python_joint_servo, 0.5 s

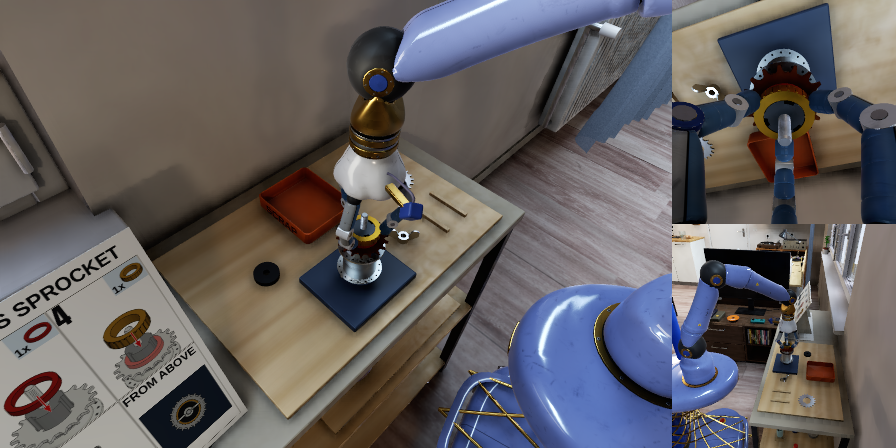R joints 13 20 29 104 -11 59 -10, 486 82 146, 1 1 -100, 87 49 1, 45, tips 0 -30 146, 26 16 146, -25 15 146. Torso joints 404. Camera 311 477 635, 32 -58 -75, -86 -51 2
arm.servo_j([0.236, 0.341, 0.514, 1.812, -0.185, 1.029, -0.167])
arm.gripper.move(0.045)
arm.move_thumb(0.000, -0.030, 0.146)
arm.move_index(0.026, 0.016, 0.146)
arm.move_middle(-0.025, 0.015, 0.146)
torso.move(0.404)

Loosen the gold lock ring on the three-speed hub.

arm.servo_j([0.382, 0.369, 0.698, 1.813, -0.258, 1.048, -1.126])
arm.gripper.move(0.030)
arm.move_thumb(0.000, -0.021, 0.142)
arm.move_index(0.012, 0.005, 0.140)
arm.move_middle(-0.010, 0.007, 0.140)
